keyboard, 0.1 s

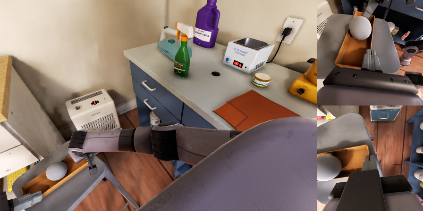R -309 587 335, -30 90 31, 70 0 71, 2. L -424 582 169, 58 57 59, 71 0 -70, 2. Head -35 42. Camera 1260, 0 67 74, 100 0 0

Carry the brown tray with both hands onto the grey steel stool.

R> x2 L> x2
